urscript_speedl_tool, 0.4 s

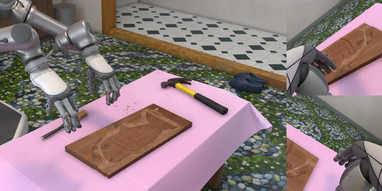R -214 536 863, 4 100 4, 73 0 -68, 104, tips 9 -10 133, 25 112 135, 7 113 135, -11 113 131. L -135 600 1114, -2 100 -1, -78 -1 63, 84, tips 10 0 134, 25 -100 136, 7 -100 136, -11 -100 132. Camera 704, 2 47 88, 100 -3 0

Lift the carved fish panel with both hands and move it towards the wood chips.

speedl(in_tool([0.004, 0.046, 0.086, -0.02, 0.03, 0.04]), a=5) # right
rq_move(0) # right
set_thumb([0.000, 0.000, 0.000]) # right
set_index([0.000, 0.000, 0.000]) # right
set_middle([0.000, 0.000, 0.000]) # right
set_ring([0.000, 0.000, 0.000]) # right
speedl(in_tool([-0.181, -0.145, -0.004, 0.01, 0.06, -0.01]), a=5) # left
rq_move(0) # left
set_thumb([-0.002, 0.014, -0.001]) # left
set_index([-0.001, -0.020, -0.001]) # left
set_middle([0.000, -0.022, 0.000]) # left
set_ring([0.000, -0.022, -0.002]) # left
